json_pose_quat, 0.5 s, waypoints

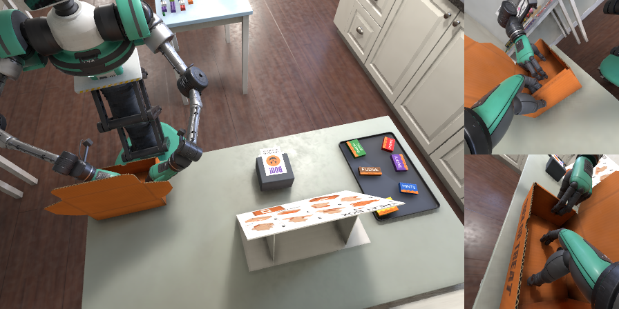R 513 -21 17, 1 -2 -100, 39 92 -1, 86, tips 15 -3 125, 24 98 126, 7 98 125, -10 40 66, -21 40 59. L 552 144 52, 5 -14 -99, 9 99 -14, 11, tips 14 -48 124, 23 -74 125, 6 -73 124, -10 -43 57, -22 -42 51. Base. Camera 1029 304 927, -50 11 -86, 28 96 -4
{"right": {"position": [0.513, -0.021, 0.017], "rotation": [0.009, 0.201, 0.980, -0.009], "gripper": 0.086, "thumb": [0.015, -0.003, 0.125], "index": [0.024, 0.098, 0.126], "middle": [0.007, 0.098, 0.125], "ring": [-0.010, 0.040, 0.066], "little": [-0.021, 0.040, 0.059]}, "left": {"position": [0.552, 0.144, 0.052], "rotation": [0.026, 0.041, 0.996, -0.071], "gripper": 0.011, "thumb": [0.014, -0.048, 0.124], "index": [0.023, -0.074, 0.125], "middle": [0.006, -0.073, 0.124], "ring": [-0.010, -0.043, 0.057], "little": [-0.022, -0.042, 0.051]}, "base": [0.000, 0.000, 0.000]}

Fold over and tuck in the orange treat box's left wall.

{"right": {"position": [0.511, -0.025, 0.002], "rotation": [-0.003, 0.203, 0.979, -0.034], "gripper": 0.090, "index": [0.024, 0.097, 0.126], "middle": [0.005, 0.106, 0.127], "ring": [-0.010, 0.040, 0.067], "little": [-0.022, 0.040, 0.059]}, "left": {"position": [0.553, 0.151, 0.055], "rotation": [0.023, 0.042, 0.996, -0.073], "gripper": 0.000, "thumb": [0.018, -0.083, 0.104], "index": [0.022, -0.057, 0.121], "middle": [0.006, -0.058, 0.119], "ring": [-0.010, -0.043, 0.056]}, "base": [0.000, 0.000, 0.001]}
